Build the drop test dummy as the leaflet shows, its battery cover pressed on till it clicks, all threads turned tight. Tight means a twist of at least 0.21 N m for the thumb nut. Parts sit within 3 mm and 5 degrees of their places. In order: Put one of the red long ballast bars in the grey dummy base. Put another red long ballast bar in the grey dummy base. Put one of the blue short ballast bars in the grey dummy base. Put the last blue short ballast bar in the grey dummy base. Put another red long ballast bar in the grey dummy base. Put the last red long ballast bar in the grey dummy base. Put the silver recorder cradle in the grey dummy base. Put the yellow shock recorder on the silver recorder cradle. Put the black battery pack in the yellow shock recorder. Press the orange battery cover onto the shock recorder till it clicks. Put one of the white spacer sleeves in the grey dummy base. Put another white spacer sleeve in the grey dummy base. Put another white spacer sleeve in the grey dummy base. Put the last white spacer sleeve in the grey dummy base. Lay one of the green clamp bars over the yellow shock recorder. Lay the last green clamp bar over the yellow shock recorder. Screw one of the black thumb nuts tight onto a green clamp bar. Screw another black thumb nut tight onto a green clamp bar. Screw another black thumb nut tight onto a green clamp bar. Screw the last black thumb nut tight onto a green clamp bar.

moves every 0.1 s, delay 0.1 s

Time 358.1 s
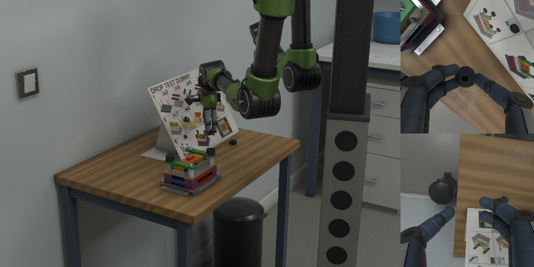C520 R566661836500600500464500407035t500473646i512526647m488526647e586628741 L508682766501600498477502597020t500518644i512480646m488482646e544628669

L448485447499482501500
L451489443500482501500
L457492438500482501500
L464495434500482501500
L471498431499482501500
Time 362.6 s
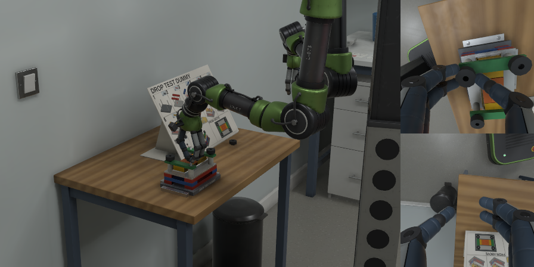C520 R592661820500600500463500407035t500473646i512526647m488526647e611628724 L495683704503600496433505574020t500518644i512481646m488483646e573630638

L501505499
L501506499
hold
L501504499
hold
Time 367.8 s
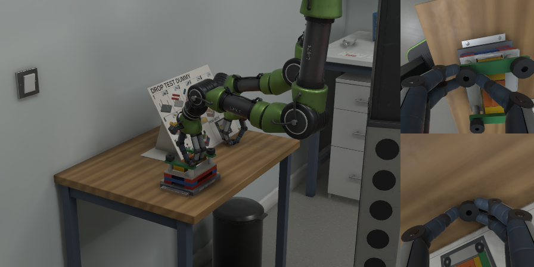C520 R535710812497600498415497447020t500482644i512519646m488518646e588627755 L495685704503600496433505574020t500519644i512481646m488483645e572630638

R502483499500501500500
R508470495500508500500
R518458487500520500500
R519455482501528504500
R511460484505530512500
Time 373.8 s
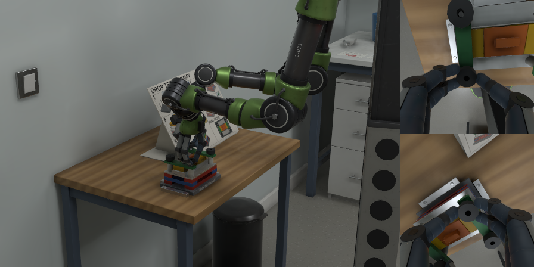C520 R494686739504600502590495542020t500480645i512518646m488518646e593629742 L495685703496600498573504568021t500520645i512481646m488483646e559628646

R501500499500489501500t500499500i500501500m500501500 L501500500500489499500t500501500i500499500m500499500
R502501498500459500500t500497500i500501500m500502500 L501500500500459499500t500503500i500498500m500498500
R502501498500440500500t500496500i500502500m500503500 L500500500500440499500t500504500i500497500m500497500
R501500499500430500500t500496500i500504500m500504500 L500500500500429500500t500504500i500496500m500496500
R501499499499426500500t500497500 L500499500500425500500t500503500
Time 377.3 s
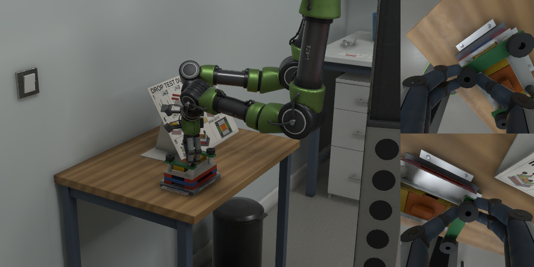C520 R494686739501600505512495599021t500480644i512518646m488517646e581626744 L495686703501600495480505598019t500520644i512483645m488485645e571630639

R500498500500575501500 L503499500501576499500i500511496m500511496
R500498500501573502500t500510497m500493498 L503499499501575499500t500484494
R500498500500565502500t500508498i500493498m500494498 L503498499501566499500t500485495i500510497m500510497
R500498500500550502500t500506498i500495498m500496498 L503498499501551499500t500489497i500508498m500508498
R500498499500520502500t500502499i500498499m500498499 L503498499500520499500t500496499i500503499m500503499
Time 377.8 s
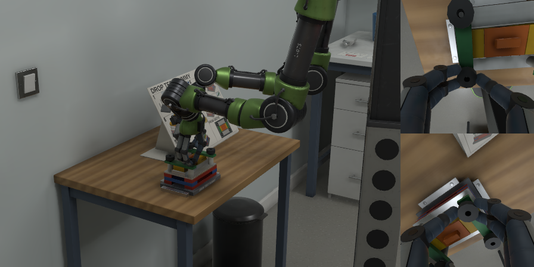C520 R494686739505600502591495542021t500480645i512518647m488517647e594629742 L495686703496600498573504568019t500520644i512483646m488484646e559628646

R501498499500489501500t500499500i500501500m500501500 L502499499500489499500t500501500i500500499m500500499
R502499499501459500500t500498500i500502500m500501500 L501499500500459499500t500503499i500499499m500499499
R502499499500440500500t500496500i500503500m500503500 L501499500500439499500t500504500i500498500m500498500
R501499499500429500500t500496500i500504500m500504500 L501499500500428500500t500503500i500498500m500498500
R501499498499426500500t500495500i500505500m500507500 L500499500501424500500t500502500m500498500
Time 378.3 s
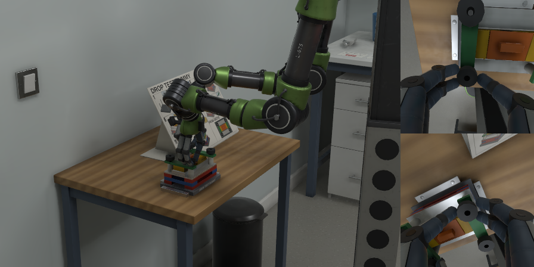C520 R495686739504600504573495569027t500477645i512521647m488520647e593629742 L496686703498600496548504587026t500523644i512480646m488482646e560628645

R500499499499425500500t500496500m500505500 L499499500501424501500
R501499499499426500500t500503501i500495500m500496500 L499499501501426501500t500499501i500502501m500501501
R501499499498435499500t500504501i500495500m500495500 L499498501502435501500t500502501i500499501m500499501
R502499499499447499500t500504500i500494500m500495500 L499498501502447502500t500494499i500505499m500504499
R502499499499466498500i500499500m500499500 L500498501502466502500t500482494i500514495m500514495
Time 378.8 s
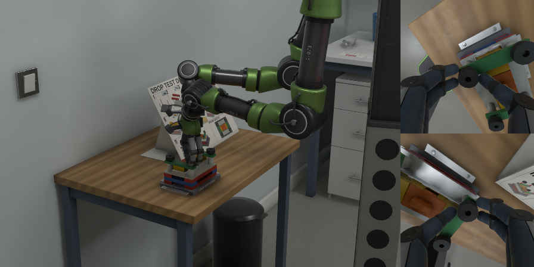C520 R494686739498600504480496598027t500476646i512521647m488520647e579626744 L495686703503600496451505587029t500525645i512479647m488480646e572630639

R502499499500483499500t500506498i500495499m500495499 L500498501t500472488i500522491m500522491
Rt500511496i500491497m500491497 Lt500476489i500518493
Rt500515494i500487495m500488495 Lt500481492i500514495m500516494
Rt500511496i500489496m500490496 Lt500488496i500509497m500512496
Rt500510497m500491497 Lt500489497i500508498m500511497
Rt500510497 L501499500500500500500t500490497m500510497
R501498499500502500500 L501499500500502500500i500508498
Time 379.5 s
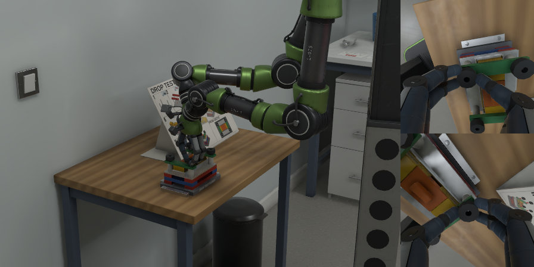C520 R495686739499600504459496591020t500481644i512518646m488517646e574624745 L495686703502600498433503574020t500520644i512484645m488483646e574630637

R501499500500514500500 L501500500500513500500t500491497i500507498m500509497
R500499500500528500500 L501500500500528500500t500492498
R500499500500547500500 L502500500500547500500i500506498m500508498
R500499500500561501500t500509497i500491497m500492497 L502500500500562500500t500493498
R500499500500571501500 L502500500500571500500i500505499m500506498
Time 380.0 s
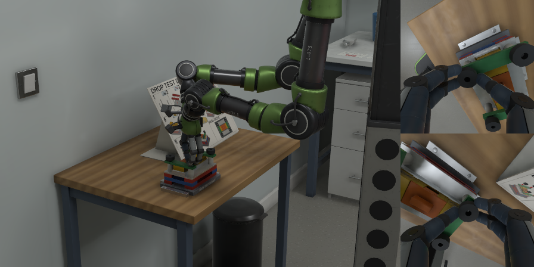C520 R495686739501600504493496600020t500481644i512518646m488517646e578625745 L495686703501600496462504592020t500521644i512484646m488484646e572630638

R500499500500574501500m500493498 L502500500501574500500t500492497i500505498m500506498
R500499500500575501500i500492498 L502500500501575500500t500491497m500507498
R500499500500573501500 L503500500501574500500t500489497i500507498m500509498
R500499500500564502500t500508498 L503500500501565499500m500509497
R500499500500550502500t500506498i500494498m500495498 L503500499500550499500t500492498i500506499m500507498
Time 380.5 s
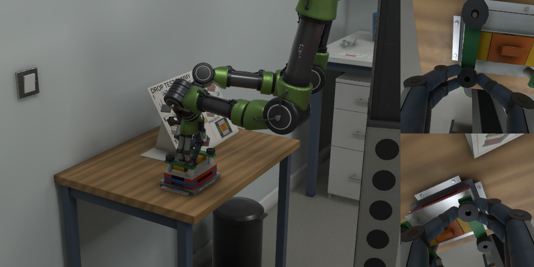C520 R494686739505600502583495556020t500481644i512518647m488517646e592629743 L495686703497600497561504579020t500520644i512484646m488484646e561628644

R501499500501520502500t500502499i500498499m500498499 L502500499500520499500t500498499i500502499m500503499
R501499499501489501500t500499500i500501500m500501500 L502500499500489499500t500502500i500500499m500500499
R502499499501459500500t500498500i500502500m500502500 L501500500500459500500t500503500i500499500m500499500
R502499499500440499500t500497500i500503500m500503500 L501500500499439500500t500504500i500497500m500498500
R502499499499430500500t500496500i500504500m500504500 L501500500500429500500t500504500i500497500m500497500
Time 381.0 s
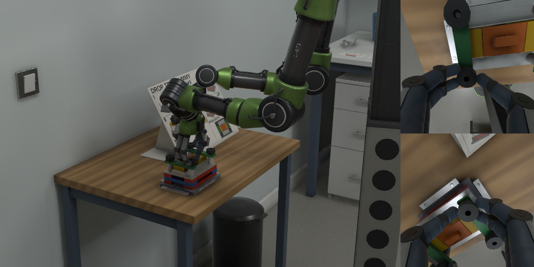C520 R494686739504600503585495553024t500479644i512520647m488519646e595629742 L495686704497600497565504576024t500522644i512482646m488482646e558627646

R501499499499426500500t500497500 L500499500501425500500t500502500i500497500
R501499499499425500500t500498500 L499498500501424501500i500496500m500495500
R501498499499426500500t500502501i500495500m500496500 L499498500501425501500t500498501i500502501m500502501
R501499499499435499500m500496500 L499498501502434501500t500497501
R501499499499449499500t500503501 L499498502502448502500t500501501i500499500m500499500
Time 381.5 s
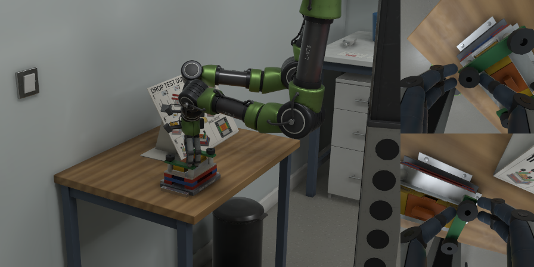C520 R495686739499600505497495600028t500476645i512522647m488521646e582627744 L495686703503600495467506594029t500525645i512479646m488479647e570629640

R501499499499480499500t500500501i500499500m500500501 L499498501502479502500t500494498i500503498m500504498
R501499499499511499500t500505498i500495498m500496499 L500498501501511502500t500483494i500513496m500513495
R501499500500541499500t500510496i500491497m500492497 L502499500500541501500t500475490i500519494m500520493
R501499500500560500500t500513495i500489496m500490496 L502499500500560501500t500478490i500516494m500519493
R500499500500571500500t500511496 L502499500500570500500t500479491i500513495m500517494
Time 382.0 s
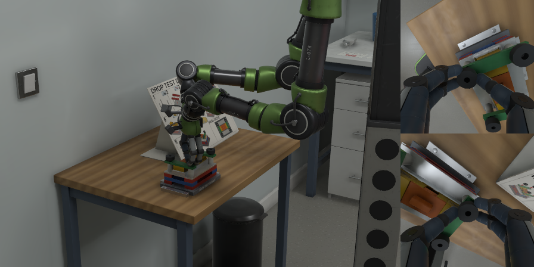C520 R494686739500600504492496600021t500480645i512518646m488517646e578626745 L495686703501600496462504592019t500520644i512485645m488483646e572630638

R500498500500575501500m500492498 L503499500501575500500t500482493i500511496m500515495
R500498500500576501500 L503498500501576500500t500483494i500509497m500513496
R500498500500574501500t500511496 L503498499501574499500t500485494
R500498500500565502500 L503499499501565499500t500486495i500508497m500512496
R500498500500551502500t500508497i500493498m500494498 L503499499500551499500t500490497i500506498m500509497
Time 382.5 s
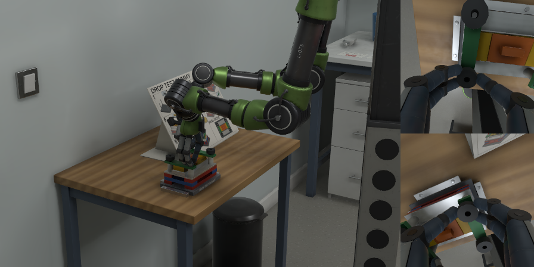C520 R494686739505600502582495557020t500480644i512517646m488517646e592629743 L495686704497600497561504579020t500520644i512484645m488483646e562628644

R500498499501521502500t500503499i500498499m500498499 L502498499500520499500t500496499i500502499m500503499
R501498499501489501500t500499500i500501500m500501500 L502499499500489499500t500501500i500499500m500499500
R501498499501459501500t500498500i500502500m500502500 L501499499500459499500t500502500i500499500m500498500
R502499499500440500500t500496500i500503500m500503500 L501499499500439499500t500503500i500497500m500498500
R501499499499430500500t500496500i500504500m500504500 L500499500500429500500t500503500i500497500m500497500
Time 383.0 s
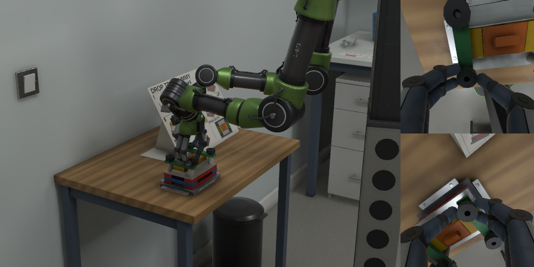C520 R494686739504600503585495553024t500478645i512519646m488519646e594629742 L495686703497600497565504576024t500522644i512482646m488480646e558627646

R501499498499426500500i500503500 L500499500501424500500t500503500
R500499498498425500500 L499499501501424501500
R501499499498426500500t500502501i500496500m500497500 L499499501501425501500t500502501i500502501m500503500
R501499499499435499500t500503501 L499498502502434501500t500494499i500504499m500506498
R502498499499449499500t500503501 L499498502502449502500t500483494i500512496m500514495
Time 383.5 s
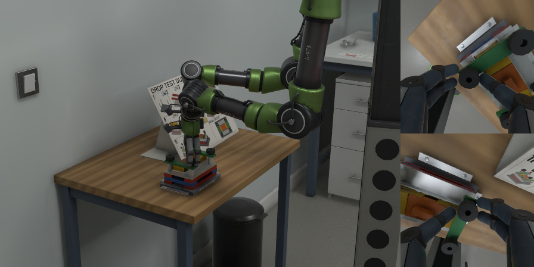C520 R495686739499600504496496600029t500475645i512521646m488521646e582627744 L495686703502600495466506594030t500526645i512480646m488479647e570629640

R502498499500480499500t500504500 L500498501502480502500t500472488i500520492m500521492
R501499499500511499500t500504498i500496499m500497499 L501498500501511501500
R501500500500542500500t500510496i500491497m500492497 L502498500500541501500t500478491m500520493
R500499500500560500500t500511496i500490497m500491497 L503498500500560501500
R500499500500570501500t500512496i500490497m500490497 L503498500501570501500t500479491i500515494m500518493
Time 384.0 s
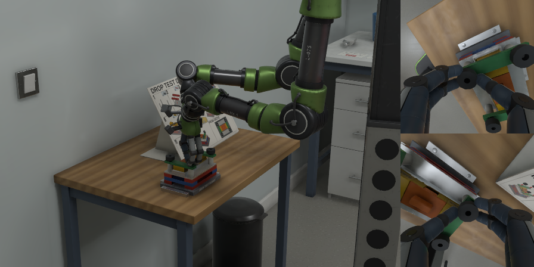C520 R494686739500600504493496600021t500480644i512518646m488518646e578626745 L495686703502600496462504592019t500520643i512485645m488483645e572630638

R500498500500574501500t500513495i500490496 L503498500501574500500t500479492i500514495
R500498500500575501500t500514495i500489496m500490497 L503498500501576499500t500480492i500512495m500515494
R500498500500574502500 L504498499501575499500t500481492
R500498500500565502500t500513496i500490497m500491497 L504498499501566499500t500482493i500511496m500514495
R500498500500550502500t500510497i500492498m500493498 L504498499501551499500t500487495i500508497m500511496
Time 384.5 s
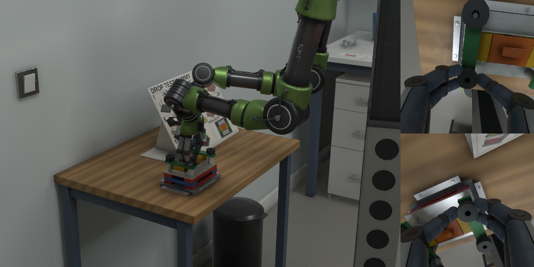C520 R494686739505600502583495556020t500480644i512518646m488517646e592629743 L495686703497600497561504579020t500521644i512485645m488484645e561628644

R500498500500520502500t500503499i500497499m500498499 L503498499500520499500t500495499i500503499m500504499
R501498500500489501500t500499500i500501500m500501500 L503498499500489499500t500501500i500500499m500499500
R502499499501459501500t500497500i500502500m500502500 L502498499500459499500t500502500i500499500m500499500
R502499499501440500500t500497500i500503500m500503500 L502499499500440499500t500503500i500498500m500498500
R501499498500429500500t500497500m500503500 L501499499500430499500t500503500i500498500
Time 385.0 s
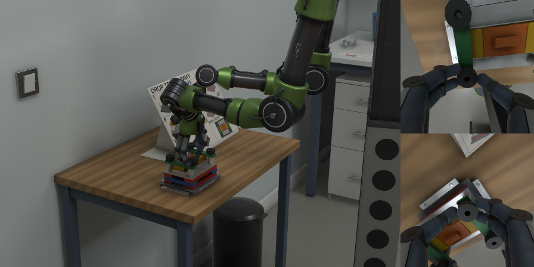C520 R494686739504600503585495553025t500477645i512520646m488519646e595629742 L495686703497600497564504577024t500523644i512483645m488481646e558627646

R501499498499425500500 L500499500501426500500t500502500
R501499499498424500500t500498500 L500499500501424500500t500499500
R501499499498426499500t500502501i500497500m500498500 L499499501501426501500t500498501i500500501m500501500
R501499499499435499500t500503501 L500499501501434501500t500496500i500503500m500504499
R501498499499448499500 L499499501502447502500t500486495i500511496m500512496
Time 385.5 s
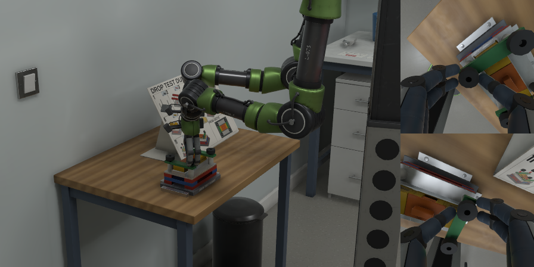C520 R495686739499600505496495600028t500476645i512521647m488520646e582627744 L495686703502600495466505594027t500524645i512481646m488480646e570629639

R502498499499467499500t500501500i500499500m500501500 L500499500502466502500t500476489i500519492m500520492
R502498499500483499500t500506498i500495499m500496499 Lt500479491i500516494m500516494
R502499499500494499500t500512496i500490497m500491498 Lt500479492i500517494m500517494
Rt500516494i500485495m500487496
Rt500509497i500489497m500493498 L500498500500500500500
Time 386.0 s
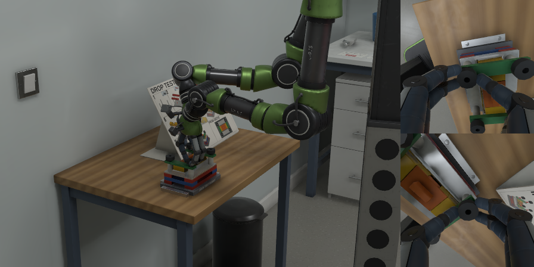C520 R495686739499600503459496591020t500481644i512519647m488517646e575625745 L495686703502600498433503574020t500521643i512484645m488484645e574630637

Rt500506498i500491497m500495499 Lt500481492
Rt500505499m500496499 Lt500482493i500516494m500515494
R500500499500507500500t500504499i500493498m500497499 L500499500500507500500t500483494i500515495m500514495
R500500499500520500500 L500499500500520501500t500484494
R500500499500538501500 L501499500500538500500i500514495
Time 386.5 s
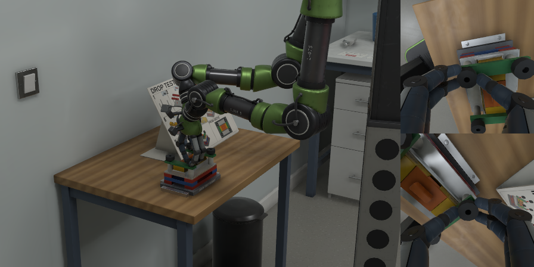C520 R495686739499600503462497593021t500480645i512519647m488517646e574624745 L495686703503600498435504576020t500521644i512483646m488484645e573630638

R499500499501555501500t500505498m500496498 L501499500500556500500t500485494m500513495
R499500499500567501500t500503499i500495498m500498499 L501499500500568500500t500485495m500512496
R499500500500573501500t500504498i500494498m500498499 L501499500501574500500t500486495i500513495m500511496
R499500500500575501500t500507498i500493498m500496499 L501499500502576500500i500512495m500510496
R500500500500575501500t500511497i500490497m500493498 L502499500502576499500
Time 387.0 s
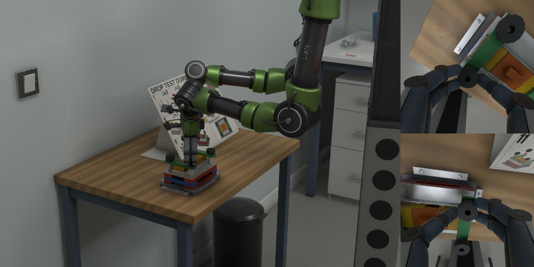C520 R495686739503600504543495590021t500479644i512518646m488517645e585628744 L495686703499600495512505599020t500521644i512484646m488485645e568629641

R499500500500569502500t500513495i500489496m500491497 L502499500501571499500
R499499500500559502500i500489496 L502499500501561499500
Rt500506498i500494498m500496499 L502499500501536499500t500493498i500506498m500505498
R500499500500504501500t500499500i500499500m500500501 L502499500500504499500t500501500i500501500m500501500
R501499500500473501500t500497501i500501500m500501500 L501499500500472499500t500502500i500499500m500499500
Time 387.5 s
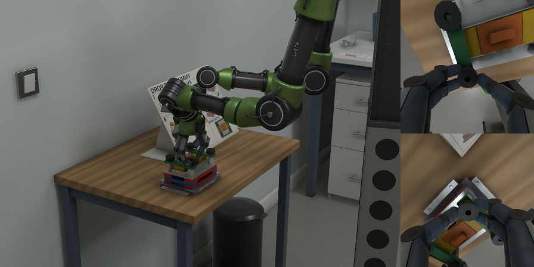C520 R494686739504600501595496530020t500481644i512519646m488517646e595629742 L495686703496600499581504558021t500522644i512483646m488484645e556627648

R502500500500448500500t500496501i500502500m500502500 L501499500500448499500t500503500i500498500m500498500
R502500499500433500500t500496500i500503499m500504499 L501500500500434500500t500503500i500497500m500498500
R501499498499426500500t500497500i500503500 L501499501500427500500
R501499498499424500500t500498500 L500499501501425500500t500499500m500499500
R501498498498424500500t500499500i500502500m500502500 L500498501501424501500t500499500i500495500m500495500
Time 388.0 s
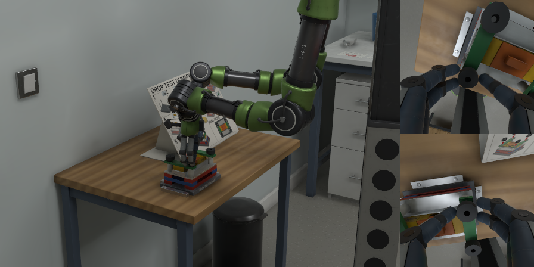C520 R495686739502600505548495587029t500475645i512522646m488521645e589628743 L495686703500600495518505598028t500526644i512480646m488481646e564629643

R502498499498429499500t500503501i500496500m500498501 L500499500502430501500t500498501i500502501m500500501
R502498498498439499500 L500498501502440502500t500498502
Rt500504500 L499498501502464502500t500497501
R501499499499495499500t500502499i500499500m500500501 L500499501501496501500t500496500
R500499499500527499500t500509497i500493498m500494498 L501499500500527501500t500495499i500504499m500504499
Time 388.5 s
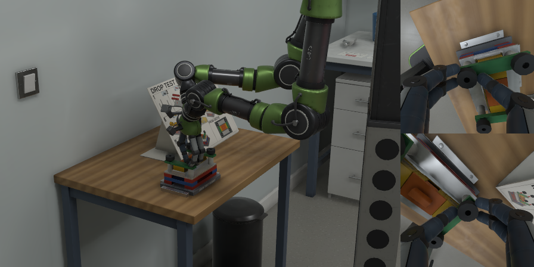C520 R495686739498600504468496595025t500478645i512520647m488520646e576625745 L495686703502600498440503580025t500523646i512481647m488481647e573630638

R500499500500552499500t500512496i500490497m500491497 L502499500500552501500t500492497i500508497m500507497
R500499500500566500500t500509497i500493498m500494498 L502499500500566501500t500491497i500508497m500508498
R500499500500573501500t500510497i500492498 L502499501501573500500t500493497i500505498m500505498
R500499500500574501500t500511496i500492497m500494498 L502499500501575500500t500493498i500504499m500504499
R500499501500575502500t500512496i500491497 L503499500501576499500
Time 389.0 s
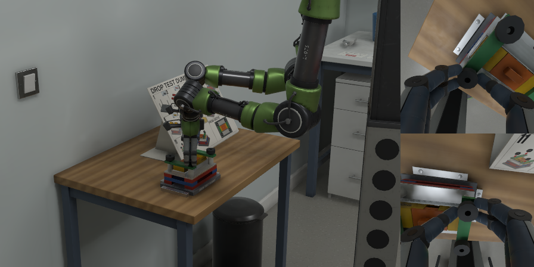C520 R494686739503600504543495590021t500480645i512518646m488517646e585627744 L495686703499600496512504599021t500521645i512484646m488483646e568629641

R500498501500569502500t500513496m500493498 L503498499501570499500t500492498m500505499
R500498501500560502500t500514495i500490496m500492497 L503498499500560499500t500493498m500504499
R500498500500536502500t500507498i500495499m500496499 L503498499500536499500t500497499i500502499m500502499
R501498500501504502500t500499500i500499500m500499500 L502499499500504499500t500501500i500501500m500500499
R501498500501472501500t500498500i500501500m500501500 L501499500500472500500t500502500i500499500m500499500
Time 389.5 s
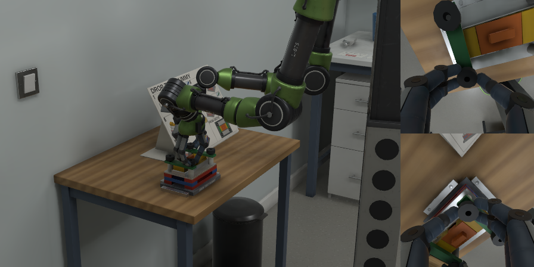C520 R494686739504600500595496530021t500480644i512519646m488518646e595629742 L495686703497600499582503558022t500521645i512483646m488483646e557627648

R502499499501448500500t500497500i500502500m500502500 L500499500500448500500t500503500i500498500m500498500
R501499499500434500500t500497500i500504500m500504500 L500499500500433500500t500504500i500497499m500496500
R501499498499427500500t500497500 L500499500500426500500t500504500i500496500m500496500
R501499499499425500500m500503500 L500499500501424500500t500503500i500497500
R501499499499425500500i500502500m500502500 L500499500501424500500t500501500i500495500m500496500
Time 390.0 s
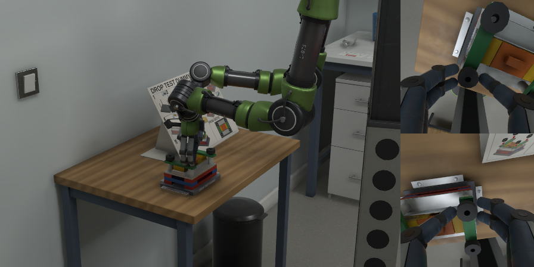C520 R495686739502600505547495588030t500475645i512523647m488521646e589628743 L495686703500600495518505598031t500526645i512479646m488479646e564629643

R502499499499430499500t500503501i500496500m500497501 L500499501501430501500t500496500i500503500m500503500
R502499499499440499500 L499498501501440502500
R502499499499464498500t500504500 Lt500499500
R501499499499496499500i500498499m500498499 L500498501502495502500t500493498i500505499m500505499
R501499500500528499500t500508497i500493498m500494498 L501499501501527501500t500484494i500511496m500512496
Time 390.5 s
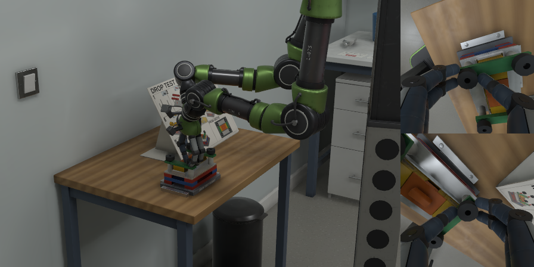C520 R495686739498600504467496594025t500478646i512520647m488519647e576625745 L495686703503600497440504580026t500524645i512481646m488480646e573630638

R501499500500552500500t500512496i500490497m500490497 L502499501500552500500t500476490i500517493m500518493
R500499500500566500500t500513496i500490497m500490497 L502499501500566500500t500484494i500510496m500513495
R500499500500572501500t500513496 L503498500501573500500t500486495i500507497m500511496
R500499500500575501500t500512496i500492498m500493498 L503498500501575500500t500485495i500508497m500512496
R500499500500576501500t500511497i500493498 L503498499501576500500t500484494
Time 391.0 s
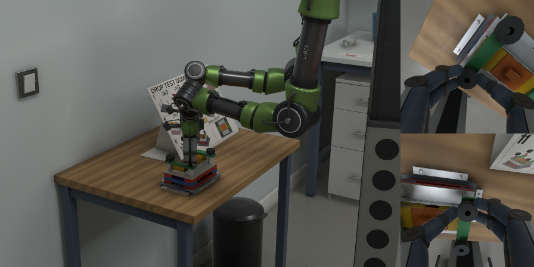C520 R494686739503600504542495590021t500479645i512517646m488517646e585628744 L495686703499600496512505599020t500520644i512485645m488482646e568629641

R500498501500570502500t500510497m500494498 L503498499501571499500
R500498501500560502500i500494498 L503498498501561499500t500485495
R500498500501536502500t500505499i500497499m500497499 Lt500492498i500504499m500506498
R500499500501505502500t500501500i500499500m500499500 L502498498500505499500t500501500i500501500m500501500
R501499499501473501500t500498500i500501500m500501500 L502499498499473499500t500502500i500499500m500499500
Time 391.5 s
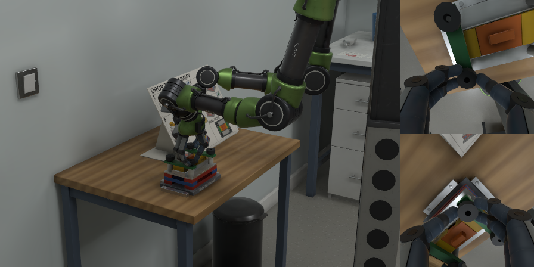C520 R494686739504600501595496530022t500479645i512518646m488518646e595629742 L495686704496600499581504558020t500520644i512485645m488482646e557627648

R502499499500448500500t500497500i500502500m500502500 L501499499499448499500t500503500i500498500m500498500
R501499499500433500500t500496500i500504500m500504500 L501499499500433499500t500503500i500496500m500497500
R501499499499427500500t500496500m500504500 L501499500500427499500m500497500
R501499499499425500500t500498500i500504500m500505500 L501500499501425500500
R501499499499425500500i500503500m500504500 L500499500501424501500
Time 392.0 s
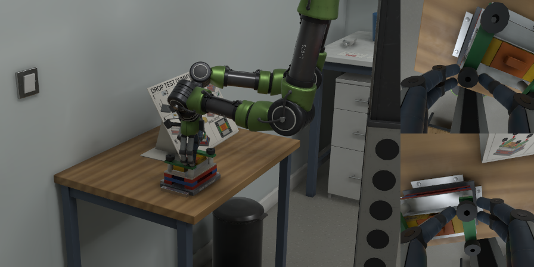C520 R495686739502600505547495588031t500474645i512522647m488521647e589628743 L495686703500600495518504598029t500525644i512481646m488478646e564629643

R501499499499430499500t500505500i500496500m500496500 L500499500501430501500t500497501i500501501m500503500
R502498499499440499500m500495500 L500498501501440501500
R502498499499457499500 L499498501501457502500t500501500i500499500m500499500
R502499499499475499500i500499499m500499499 L500499501501475502500t500495498i500504499m500504499
Rt500508497i500495498m500495498 Lt500484494i500513496m500513496
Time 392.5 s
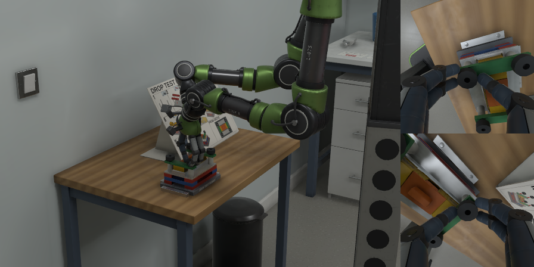C520 R495686739498600504464496593025t500478645i512520647m488519647e576625745 L495686703503600497437504578027t500524645i512481646m488479646e573630638

Rt500512495i500491497m500492497 Lt500476490i500519493m500520493
Rt500513495i500489496m500491497 L501499500
Ri500488496m500490497 Lt500483493i500513495m500517494
Rt500514495i500486495m500489496 Lt500487495i500511496m500515495
Lt500492498i500507498m500511497
R501498500t500509497i500491497m500493498 L502499501m500510497
R501497500m500494498 Lm500511497
L502499501t500490496i500508497
Rt500508497 Lt500489496i500509497m500512496
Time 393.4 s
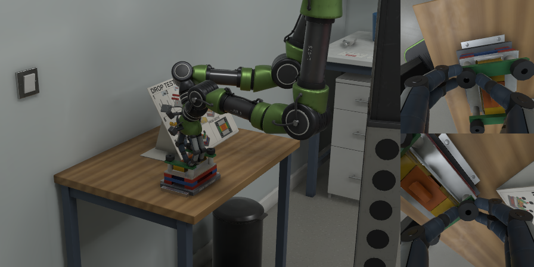C520 R495686739499600503459496591020t500481644i512519646m488517646e574624745 L495686703502600498433503574020t500519644i512485646m488481646e573630638

Rt500510497i500490497m500492498
Rt500512496i500489496m500491497 L502499501t500490497i500508497
Rt500513495i500487496m500490497
R501498500500502500500t500512496i500488496m500491497 L502499501500502500500t500491497m500511496
R501498500500514500500t500507498i500492498m500495498 L502500502500513500500
R501499500500529500500 L503500502500528500500
R500499500500547500500t500507498i500493498 L504500502500547500500
R500499500500561501500t500507498m500496499 L504500502500562500500
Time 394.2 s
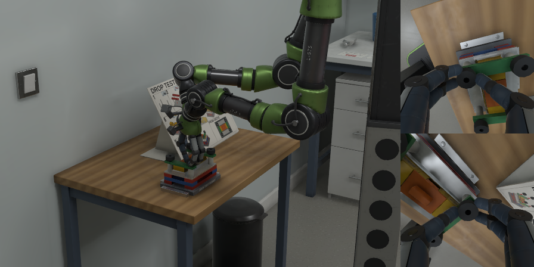C520 R495686739499600504471496596021t500480645i512519646m488517646e576625745 L495686703502600497442503582020t500519644i512485646m488481646e573630638

R500499500500570501500t500506498i500494498 L504500502500571500500
R500499501500574501500t500507498 L504500501501575499500
R500499501500575501500t500508497i500493497m500495498 L504500501501576499500
R500499501500573501500t500509497i500492498m500494498 L504500500501575499500
R500499501500564502500t500510497 L505499500500566499500
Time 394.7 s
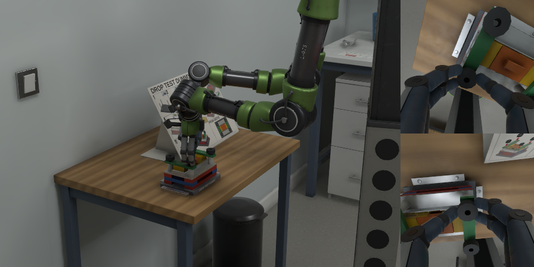C520 R494686739504600503561495579021t500480645i512518646m488517646e590628743 L495686704497600496533504594020t500520644i512485646m488482646e564629643

R500498501501550502500t500507498i500494499m500496499 L504499500500551498500t500492498i500506498m500508498
R501498501501520502500t500502499i500498499m500498499 L504499500500520498500t500497499i500502499m500503499
R501499501501489501500t500499500i500500499m500501500 L503500499500489499500t500501500i500499500m500499500
R502499500501459500500t500497500i500502499m500502500 L502500499500459499500t500503500i500498500m500499500
R502499500500440499500t500496500i500503500m500503500 L502500499500440499500t500504500i500498500m500498500
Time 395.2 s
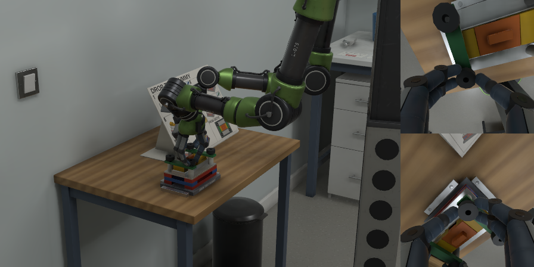C520 R494686739503600501594496534023t500479645i512519646m488518646e596629742 L495686704497600498578504562022t500520644i512483646m488479647e557627648

R502499499500429499500t500496500i500504500m500503500 L501500500500430499500t500504500i500497499m500498499
R502499499499425500500m500503500 L501499500500425500500t500501500i500498500
R502499498499424500500 L500499500501424500500i500498500
R502499499498426500500t500503501i500497501m500497501 L500499500501425501500t500499502i500498501m500503501
R502499498498435499500 L500498501502435501500t500498502
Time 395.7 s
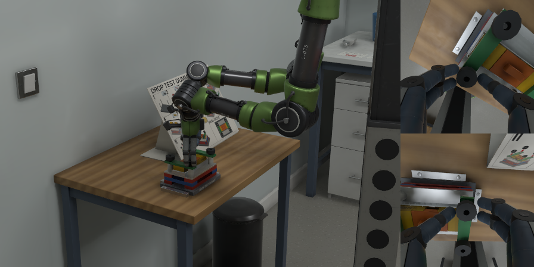C520 R495686740501600505528495596031t500474645i512523646m488522646e585628744 L495686704501600495497505600028t500524644i512480646m488477646e568629641

R502499499499449498500t500504500i500496500m500497500 L500498501502449502500t500497501
R501499499500480498500m500498499 L500498501501480502500t500497499i500503499m500502499
R500499500500511499500t500509497i500493498m500493498 L500499501501511501500t500490497i500509498m500507498
R501499500500541500500t500513496i500490497m500490497 L502499500500541501500t500485494i500514496m500512496
R500499500500560500500t500513496i500490497m500490497 L502499500500560500500t500485494
